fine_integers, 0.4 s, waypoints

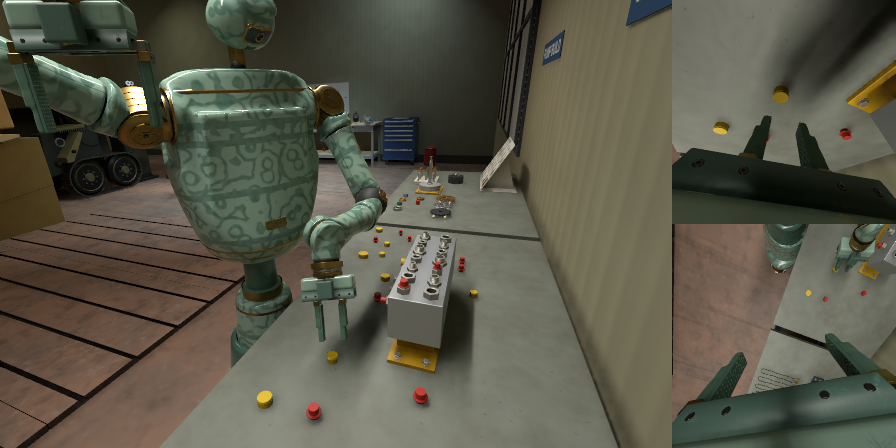R 382 -332 1383, 0 0 -100, 42 91 0, 110. L 413 -28 932, 39 -23 -89, 69 71 12, 36. Base. Camera 901 -367 1395, -76 56 -34, 60 80 -4
38230,-33230,138274,6781,30653,23,11000,41283,-2793,93185,10392,24605,-823,3565,0,0,0

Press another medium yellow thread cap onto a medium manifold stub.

38201,-33254,138300,6777,30686,77,11000,41211,-2585,91544,10298,25478,-2452,3565,-17,-14,-3
